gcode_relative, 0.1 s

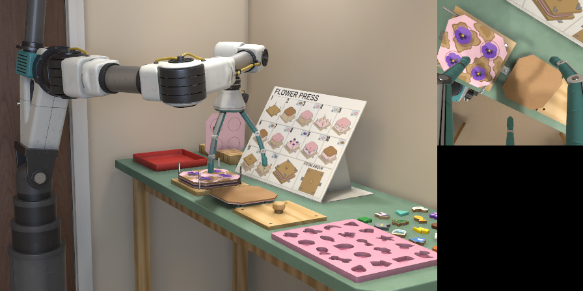R 462 -322 93, 0 0 -100, 0 -100 0, 175, tips 0 -96 200, 83 48 200, -83 48 199. Base. Camera -489 -1997 518, 47 86 -19, 88 -48 0

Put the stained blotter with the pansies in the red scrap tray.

G91 G1 X-0.6 Y22.7 Z-0.2
